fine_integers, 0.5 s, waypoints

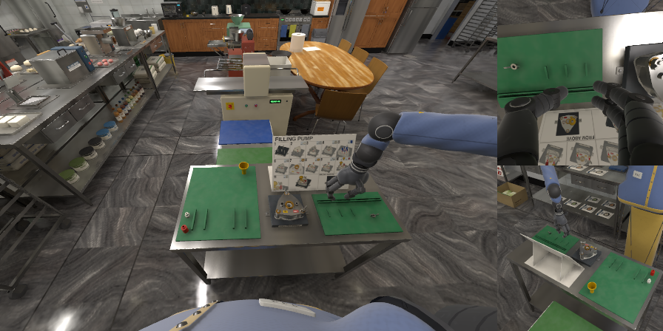R 567 -432 133, -1 0 -100, 13 99 0, 43, tips 0 -33 176, 15 32 178, -15 32 178. Base. Camera 135 -12 807, 68 -2 -73, -3 -100 -1
56677,-43241,13277,-2047,-31291,-70,4301,0,-3333,17646,1517,3190,17761,-1517,3244,17783,0,0,0

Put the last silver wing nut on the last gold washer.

52739,-61873,7092,-3737,-31182,-2,4304,0,-3323,17579,1517,3177,17766,-1517,3292,17778,2,6,3
